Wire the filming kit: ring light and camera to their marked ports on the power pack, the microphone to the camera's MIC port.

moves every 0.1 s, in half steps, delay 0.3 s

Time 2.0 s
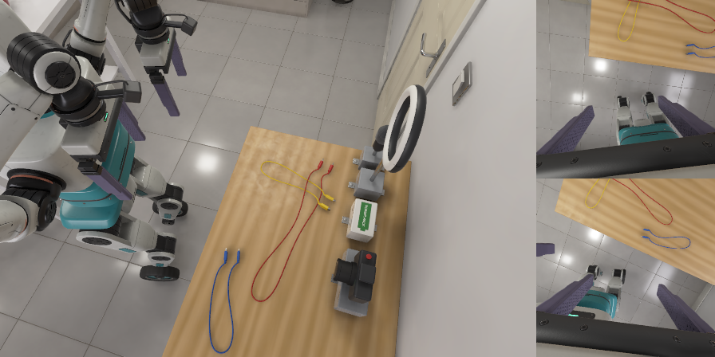C563 R429634327500600500500500400128e384595274 L440649391500600500500500400128e403596455

hold
B500500494
B500500480
B500500465
B500500460
R499500498 B500500468
L500500500 B501500485
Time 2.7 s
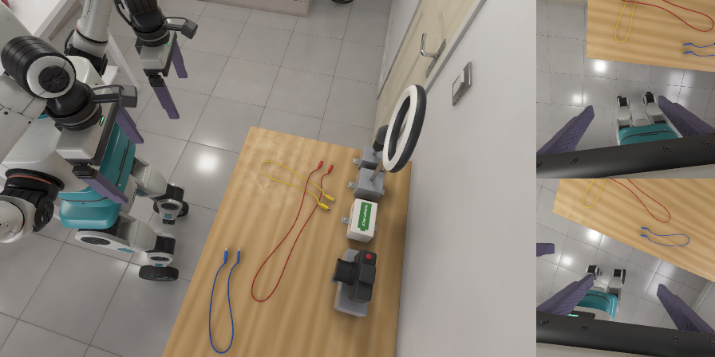C563 R427634324500600500496500400128e382595273 L440649388500600500496500400128e405596454

B507500498
B520500502
B534500501
B546500500
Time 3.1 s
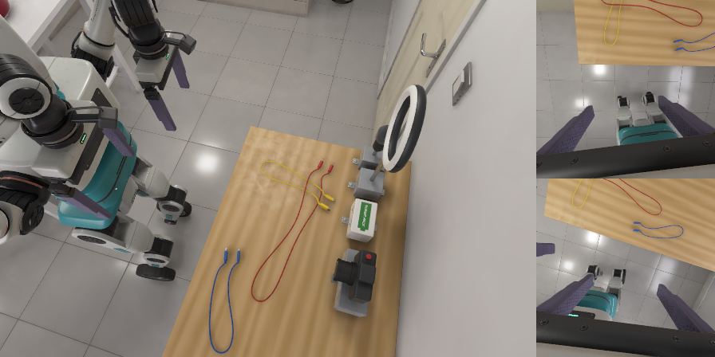C563 R423634318500600500488500401128e372595270 L441649380500600500488500401128e413596448

B554500500
B559500500
B560500500
B557500500
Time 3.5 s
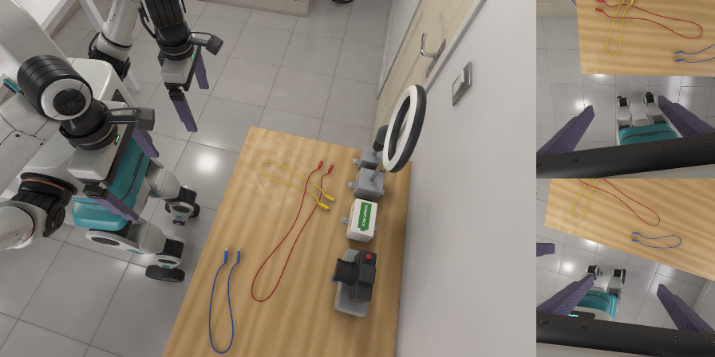C563 R439634316500600500488500401128e386595269 L457649378500600500489500401128e425596447

R500500500 B551500500
B542500500
B530500500
B517500500
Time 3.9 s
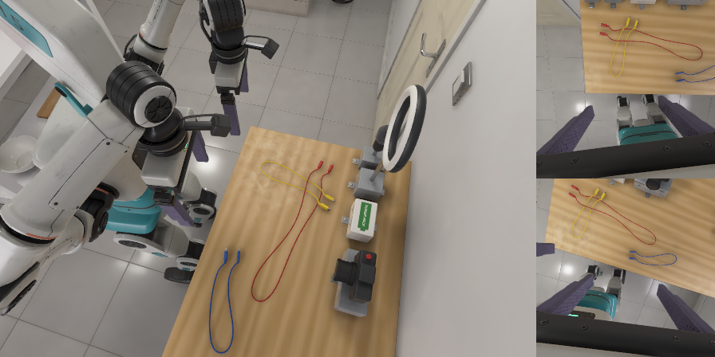C563 R465634313500600500488500401128e412595266 L483650375500600500489500401128e451596444

B505500495
B499500482
B498500465
B500500454
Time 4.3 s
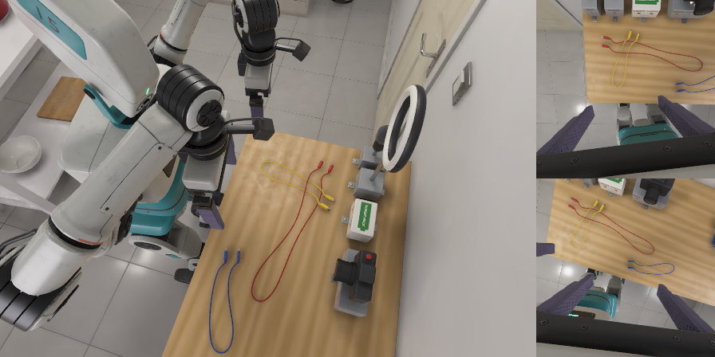C563 R477634312500600500488500401128e426595264 L495650374500600500488500401128e466596442

B501500453
B501500464
B500500483
L500500503
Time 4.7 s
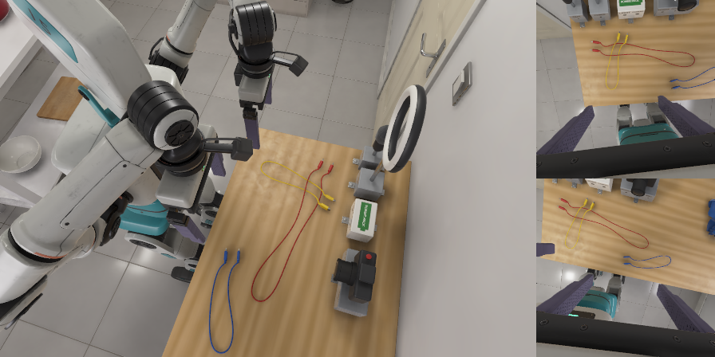C563 R469634304500600500477500403128e416595262 L494649364500600500478500403128e472596436

hold
hold
hold
hold
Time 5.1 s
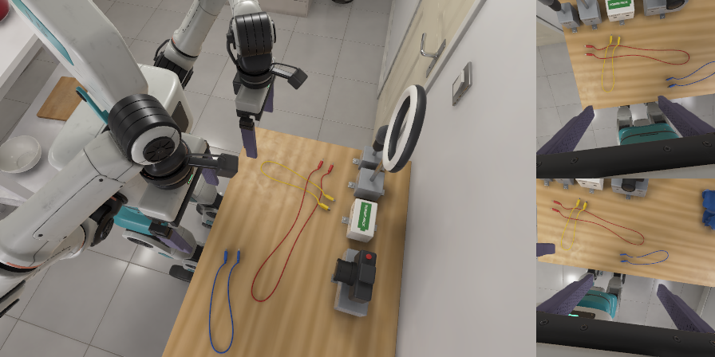C563 R466634301500600500473500404128e409595261 L494649359500600500473500404128e476596431

hold
E501501
E517506
E545516
E576527
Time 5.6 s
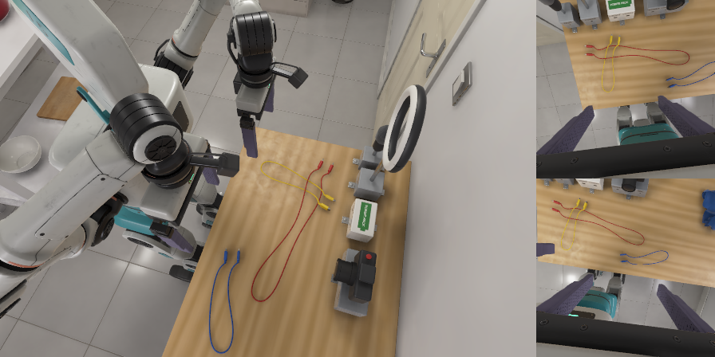C563 R467634301500600500473500404128e409595261 L494649360500600500473500404128e476596431

E594534
E591534
E567525
hold
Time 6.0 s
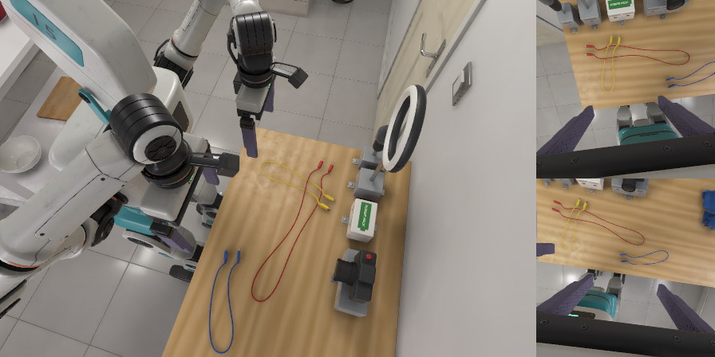C563 R467634301500600500473500404128e409595261 L494649359500600500473500404128e476596431

hold
hold
hold
hold
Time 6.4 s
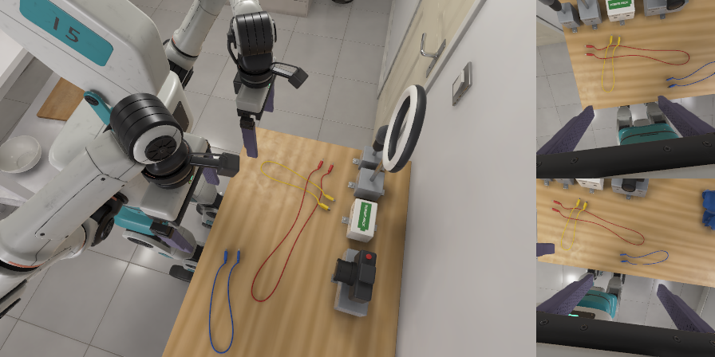C563 R467634301500600500473500404128e409595261 L494649359500600500473500404128e476596431

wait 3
L495502497499500502500
L490508492496502507500
L485512487491502513500
L477514483488502517500
L470514478485502522500
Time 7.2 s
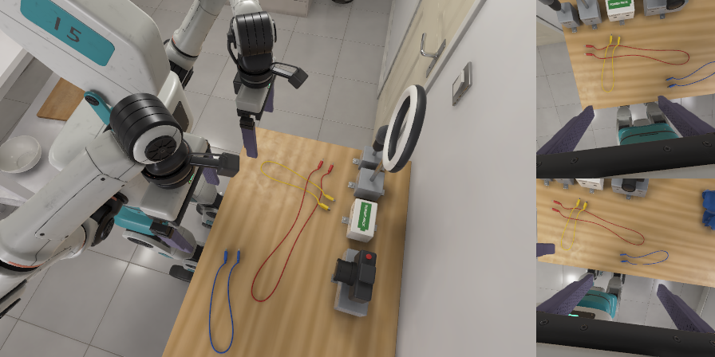C563 R467634301500600500473500404128e409595261 L494650359499600499473499404128e476596431

L461514476482502529500
L456510471479502534500
L451504468476502537500
L449496469473500541500
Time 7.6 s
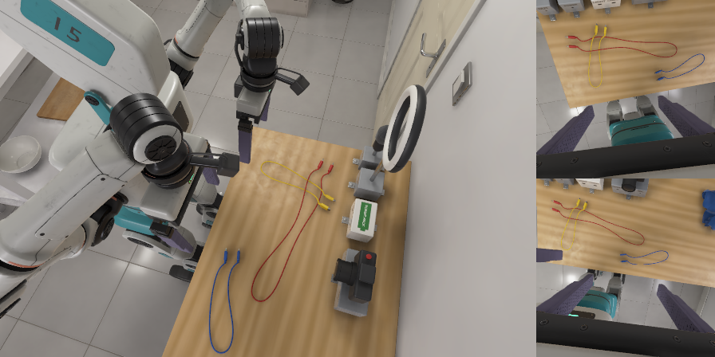C563 R467634301500600500473500404128e409595261 L489653356487599491472487405128e480600434

L447486469470496546500
L449476469469492551500
L456462471470490555500
L463448474469488559500
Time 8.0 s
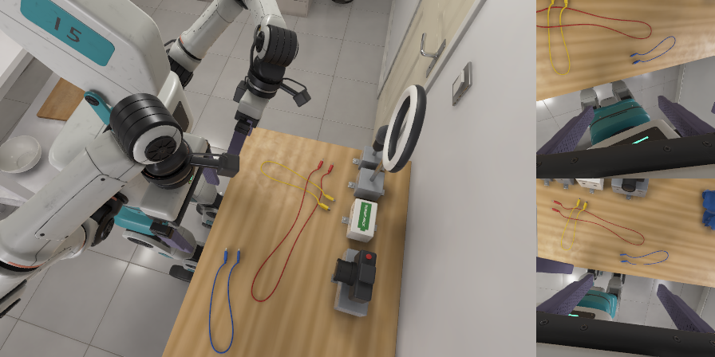C563 R466634301500600500473500404128e409595261 L478654349460588474478464409128e488608438

L477434475468482563500e528582541
L494420477469476569500e523588544
L518408479473468576500e513584544
L546396479481462585500e504580544
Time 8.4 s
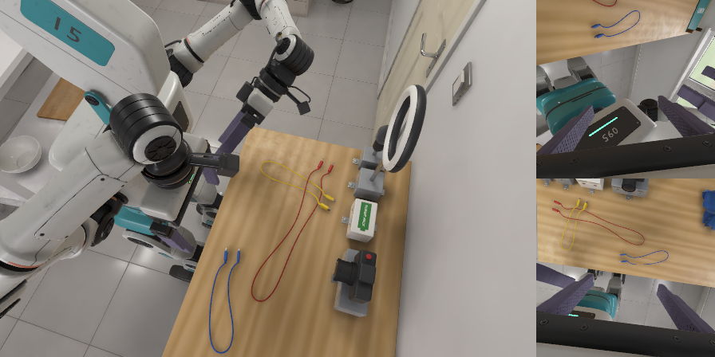C563 R467634301500600500473500404128e409595261 L468645342433557452505440420128e494621446

L573394480489458591500e499574539
L595402483496460594500e495570538
L609416490501464597500e493564530
L619432498503468600500e489552529
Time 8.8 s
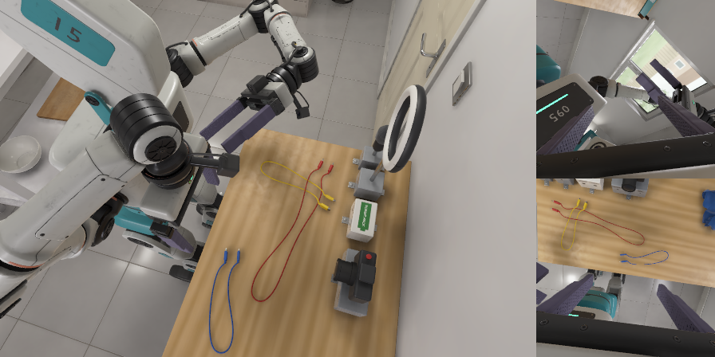C563 R467634301500600500473500404128e409595261 L472626337430505429557444440128e497640455

L625450505506472601500e489546523
L627468515504478604500e489542523
L629490523502480604500e486540520
L624512530500482605500
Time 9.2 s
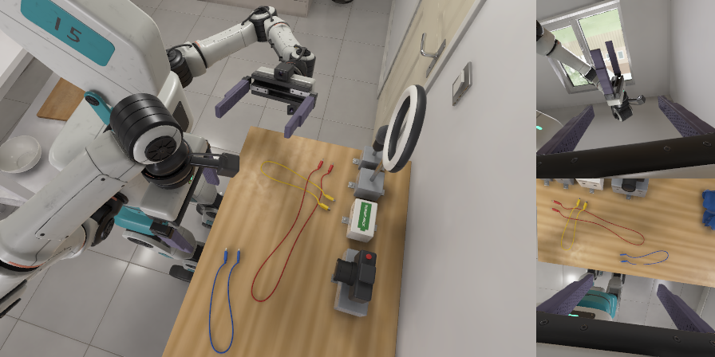C563 R467634301500600500473500404128e409595261 L495607335465465413593502463128e496652462

L618532538496484604500
L607554544494484604500e484542518
L597572551494482602500e482538519
L581586555491482599500e481530517
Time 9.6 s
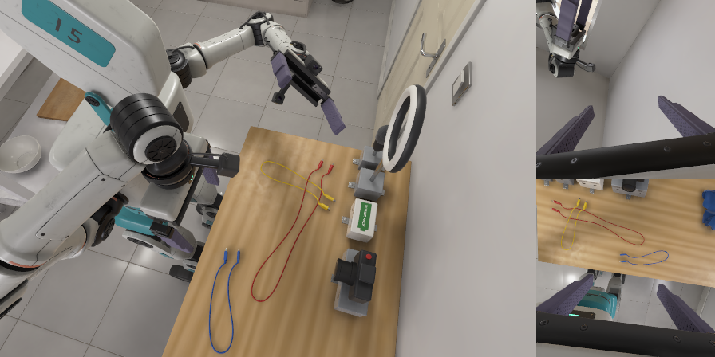C563 R467634301500600500473500404128e409595262 L523604340512458410567570476128e493660467

L563600557490480597500e480526519
L547608559492478595500e481524517
L529614563493476590500e481522515
L512616565493474584500e479518515
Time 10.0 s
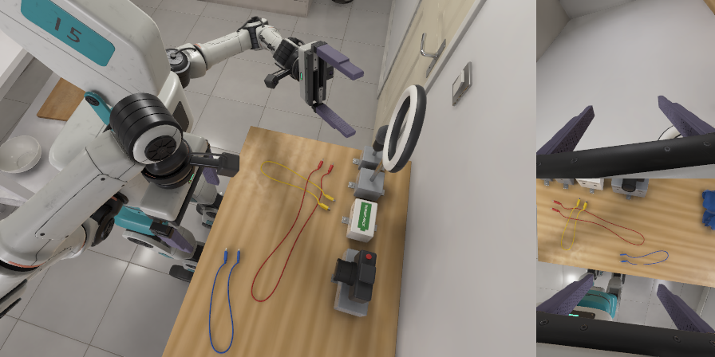C563 R466634301500600500473500404128e409595261 L544619351549479415500597476128e489667471

L497616566494472580500e478514520
L485612567495470575500e481512515
L475604566498468570500e485512514
L464596566501468564500e486508510
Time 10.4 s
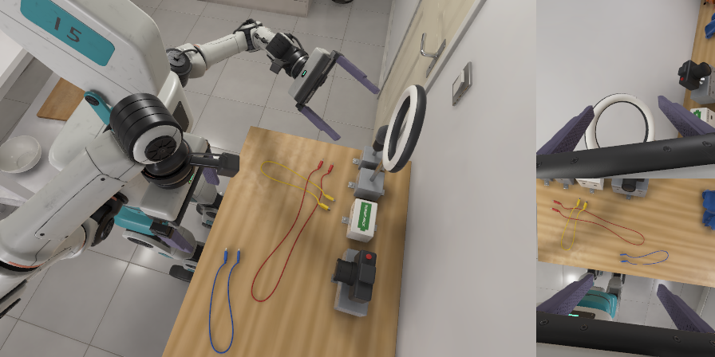C563 R467634301500600500473500404128e409595261 L550644365566514426444574464128e484672475

L459588568502468559500e486508510
L454580567504468552500e486506510
L454570565507470546500e488504509
L453560561508472541500e491504506
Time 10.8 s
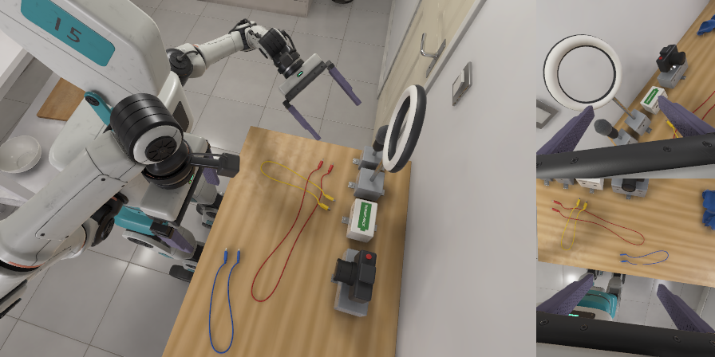C563 R467634301500600500473500404128e409595261 L545667379565548441424536446128e479675479

L454552556507472537500e493504504
L455542552507474531500e493502504
L460534547508478527500e497502503
L465528541508482523500e495502503
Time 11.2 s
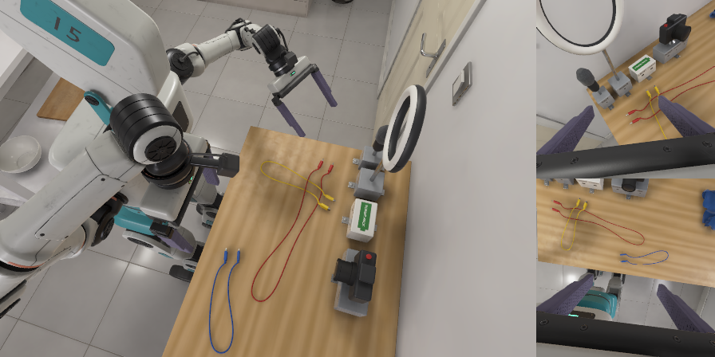C563 R466634301500600500473500404128e409595261 L534683394555571457430511429128e475676482

L471522534506484517500e496502501
L476516528507488513500e498500500
L480512521507492511500
L489508513504494507500
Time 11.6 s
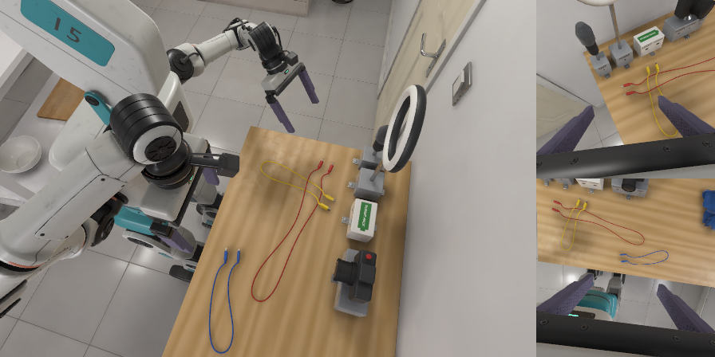C563 R467634301500600500473500404128e409595261 L525691404545584469442501418128e473677483

hold
L499502502
L500500502
hold
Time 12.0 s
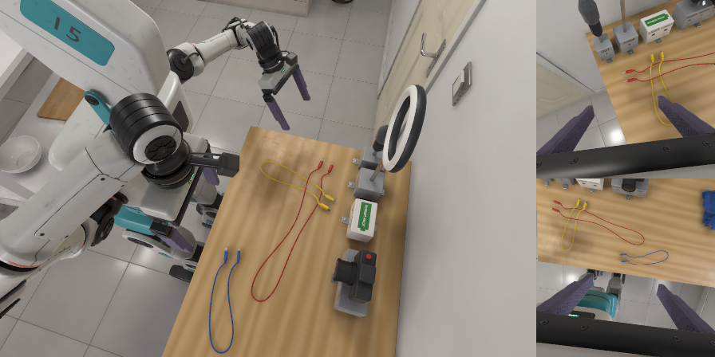C563 R467634301500600500473500404128e409595261 L521694409541588476449500414128e472676484

hold
hold
R501502504502500500500
R503506512504500501500
R507512519509502502500
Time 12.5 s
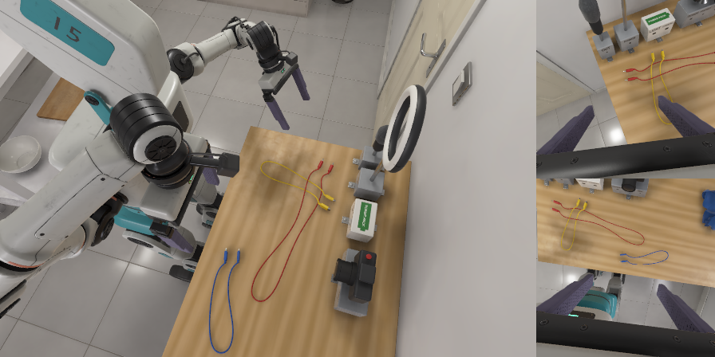C563 R467634301500600500473500404128e409595261 L521694409540588476449500414128e472676484

R508516527513502503500
R508518535517502502500e517516486
R510518541521504503500e522520482
R510520549526506506500e524522480
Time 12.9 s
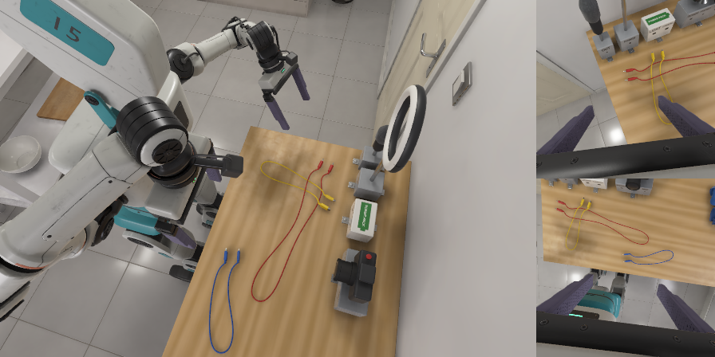C563 R468636304499600505472504404128e410595261 L521694409540588476449500414128e472676484

R508520558529508508500e524524480
R507518564533510509500e525530477
R504514569536512512500e529534475
R503508573539514515500e529538475
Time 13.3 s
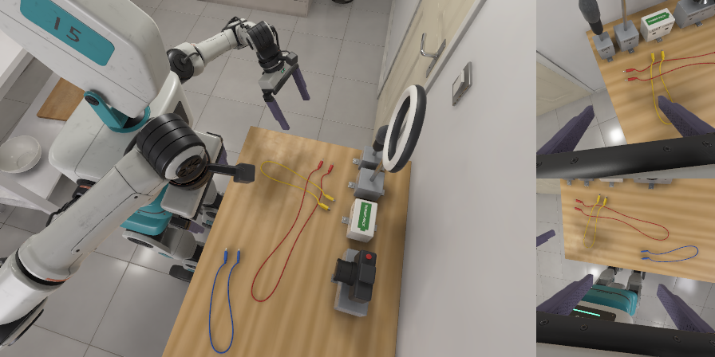C563 R470640314496597522468520407128e415599258 L521694409540588476449500414128e472676484

R502500578544516520500e528542473
R500490576547520524500e528548471
R499480574548522530500e527554469
R501470572550524535500e526558471
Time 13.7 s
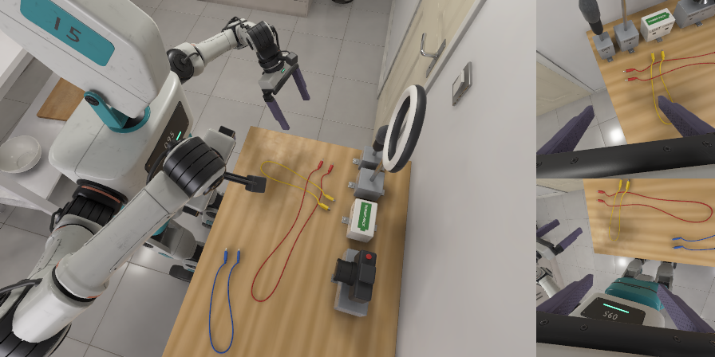C563 R470643330490587548456540419128e421606253 L521694409540588476449500414128e472676484

R505458565551528539500e522562470
R509448553552530545500e517568469
R516440541553530551500e514568472
R527436528553530557500e510572473
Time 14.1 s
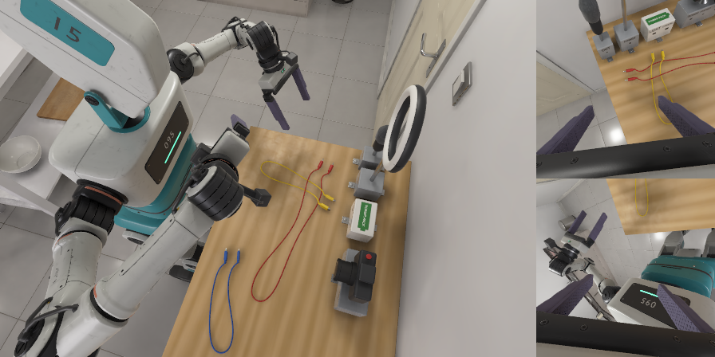C563 R471638346483561578433551446128e427617247 L521694409540588476449500414128e472676484

R538434512552530564500e506576474
R548436495554530569500e498580474
R560442477553528574500e490576476
R571452460553528576500e485576479
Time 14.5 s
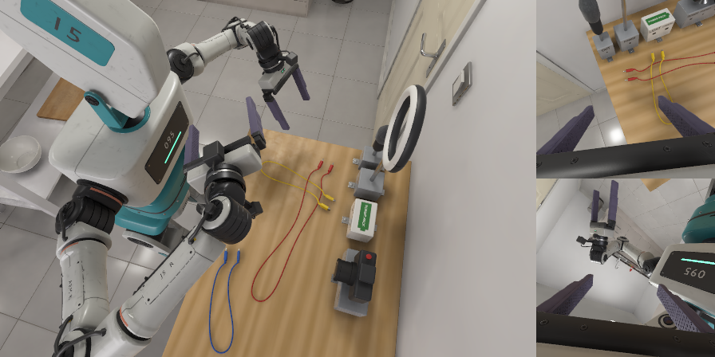C563 R475625354488520597407531482128e430631241 L521694409540588476449500414128e472676484

R580466446552526580500e479576480
R585486434553524584500e473572482
R589510425551522584500e468568485
R590538421552520586500e464564488
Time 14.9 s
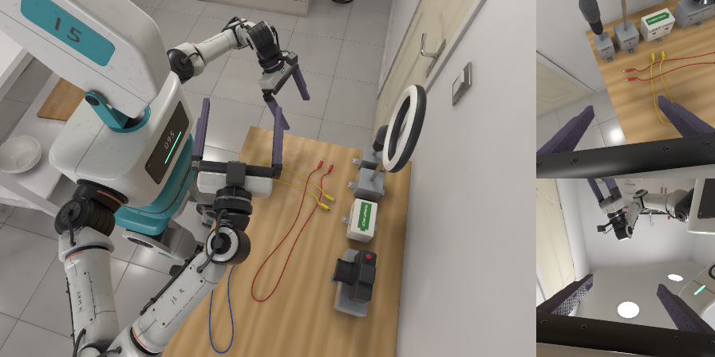C563 R489613348511479597403477506128e429648236 L521694409540588476449500414128e472676484

R590564421553518590500e465560492
R585592426553516592500e466558496
R580622429554516598500e467556500
R570646432556518604500
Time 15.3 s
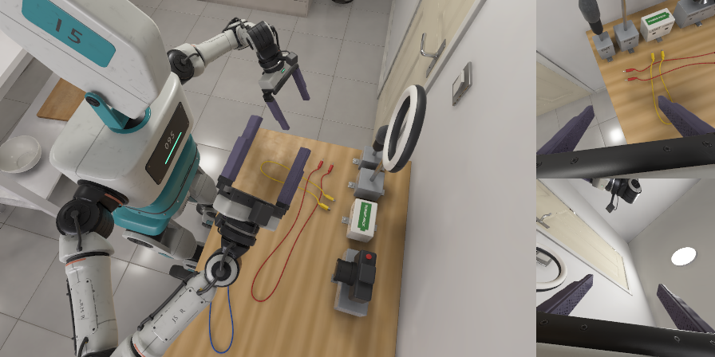C563 R509617332547463580440420498128e422662233 L521694409540588476449500414128e473677484

R555654439556520604500
R534642446550522595500
R517618451540526583500
R503596454532528573500e494512501
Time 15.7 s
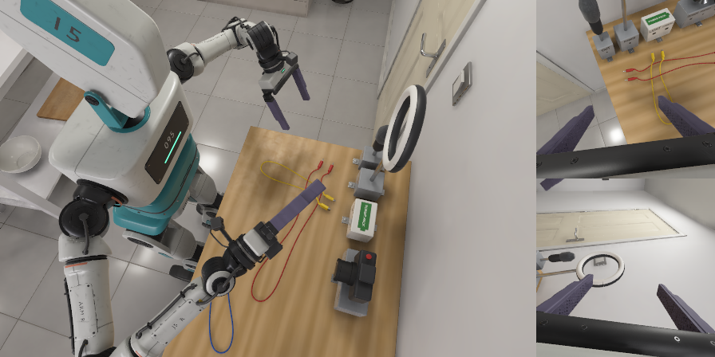C563 R525646316578483560508408462128e414674232 L521694409540588476449500414128e472676484

R493578454528528563500e499510502
R483566455524528556500e500504502
R473558455521528553500e500500500
R467548457518530549500e504498499
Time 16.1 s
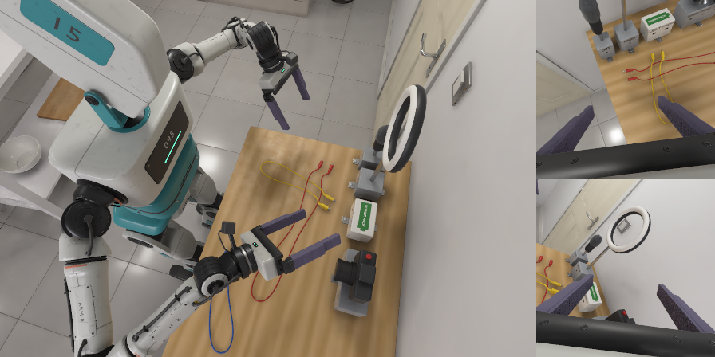C563 R528670306588519543545442432128e411678233 L521694409540588476449500414128e472676484

R461544458515530546500e504496499
R456540461512528542500e504500501
R452536462509528539500e504502501
R448532463508528535500e504500501
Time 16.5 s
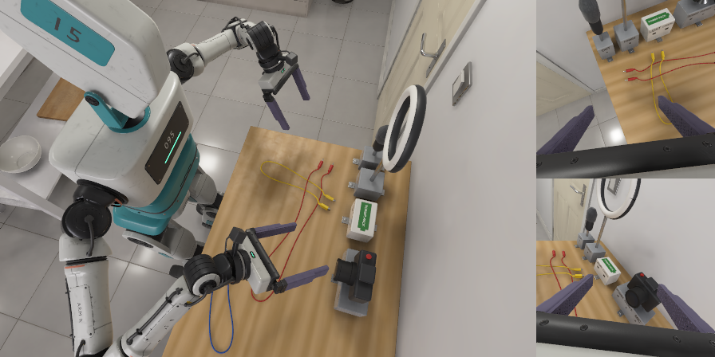C563 R522682296583547529545473415128e411679233 L521694409540588476449500414128e472676484

R448528465506526534500e504500499
R449522467505524530500e504498501
R450518471505524528500e504498499
R450518473502522526500e506500501
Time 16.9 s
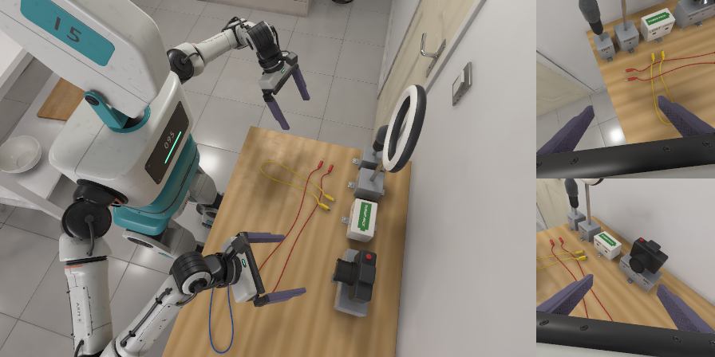C563 R510690288572567517531492405128e411679233 L521694409540588476449500414128e472676484

R455514474501520522500e504502501
R459510477500518518500e504500501
R462508480500516516500e504500501
R467506483499512515500e504500501
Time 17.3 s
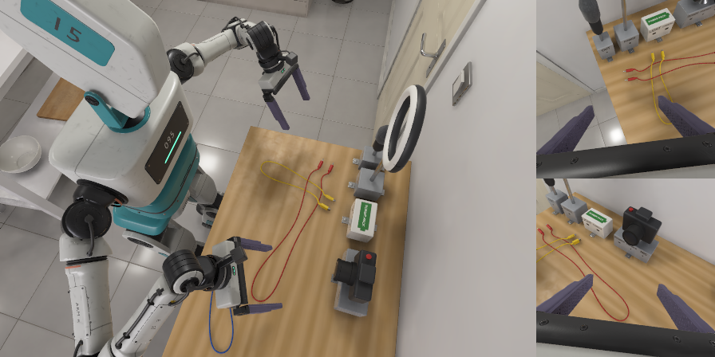C563 R499694281559580508514499401128e411678233 L521694409540588476449500414128e472676484

R472506486499510513500e504500501
R479504489498508509500e504500501
R486502491499506506500e502500500
R490502494
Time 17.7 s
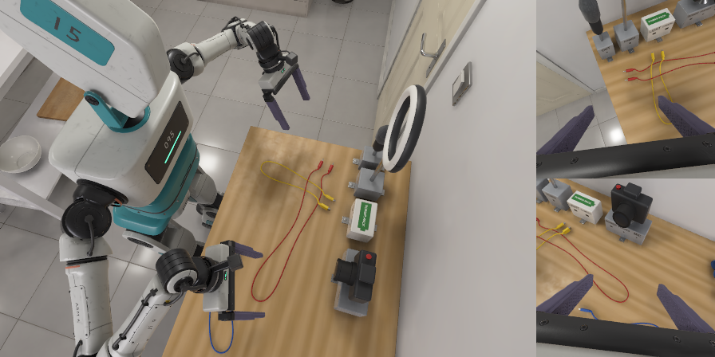C563 R491696277550586502503500400128e411678233 L521694409540588476449500414128e472676484

R497500497500502502500
R500500500
hold
hold
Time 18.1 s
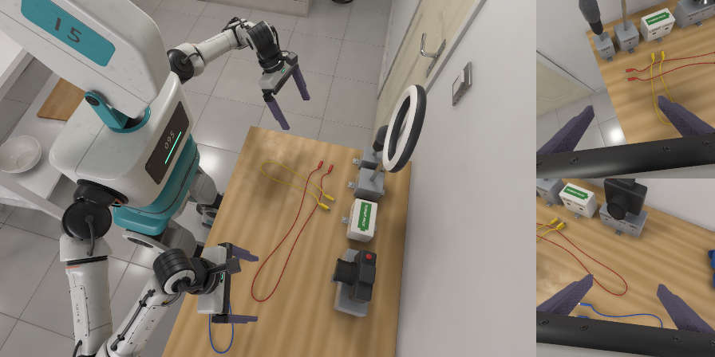C563 R488696275547588500499500400128e411678232 L521694409540588476449500414128e472676484

R504502507504498499500 L503504497500492502460
R510506516512496499500 L509510494501482506460e526502479
R519512528522494499500 L518520488504470509460e543496467
R526516541531492499500 L522526482505458511500e555492454
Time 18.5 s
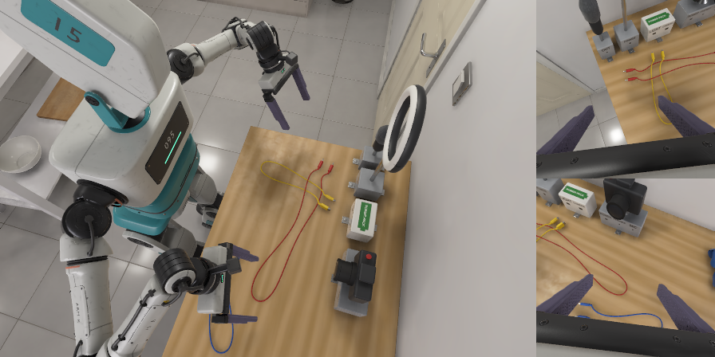C563 R489696275547588500499501400128e411678233 L521694409540588476449500414128e472676484

R533520552541488498500 L528530479505450513460e559486447
R538522557545486499500 L530534478504444516460e555478448
R535520553543488500500 L530536478502442516460e548474451
R530516546535492502500 L530536478500442516461e541474455
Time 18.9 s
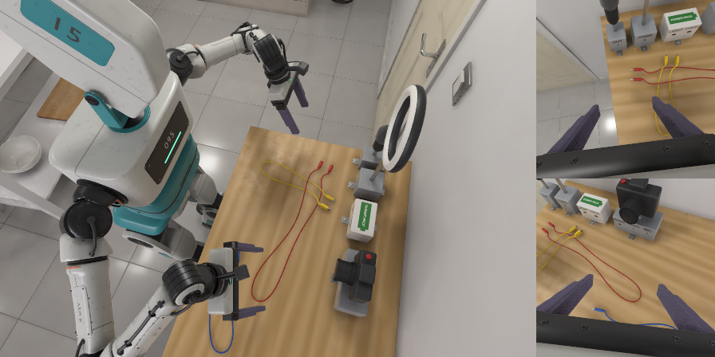C563 R493699283547586520505520402128e411682233 L525699406538592489474500403094e481676477

R521510534525494500500 L532534478495444515500e533472459
R513508521516496500500 L532534478494444516500e528464464
R506504509508498500500 L530536478494442516500e524466470
L530536478491442514500e520472471
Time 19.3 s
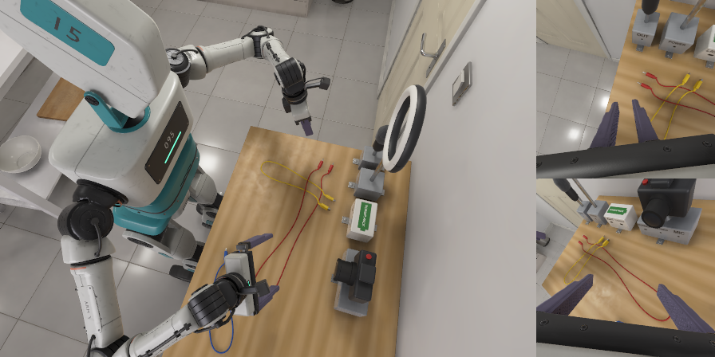C563 R500703294543577548512548413128e411690237 L532706401526596505518501402027e492671465

R500500500 L530534478489444513500e516490472
L530534478488444511500e513510470
L530540478488446509500e510520473
L526542481488450509500e506522480
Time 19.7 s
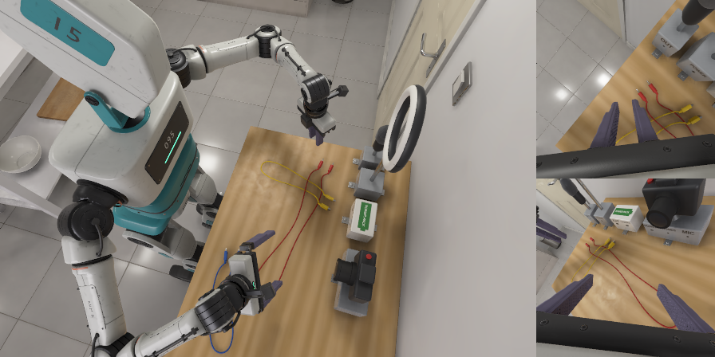C563 R502704296542574553513552416128e412692238 L539714397511599509558501419027e498664457

L519548485489462505500e502524489
L512550489492476502500e499520496
L507542496496488501500e498518499
L504530499
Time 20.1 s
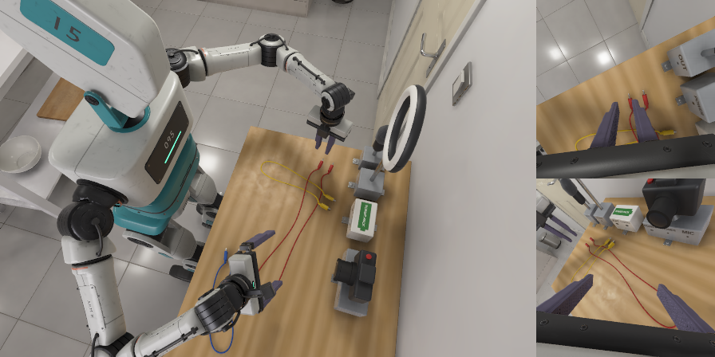C563 R502704296542574552513552416128e412692238 L545723392501600502585501448027e501667451

L502514500
L500504500
hold
hold
